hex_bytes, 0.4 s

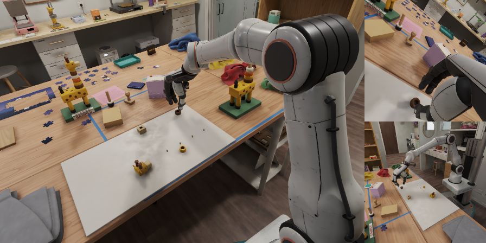R -62 520 781, -2 100 2, -56 -3 83, 36, tips 21 38 176, 34 96 179, 9 95 178, -14 57 94, -30 56 84. Base. Camera 586, -4 63 78, 100 7 0

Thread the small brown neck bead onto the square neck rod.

80080380E7FA7EB7FEBAD800800800800800800800800800800800800800800800800800800
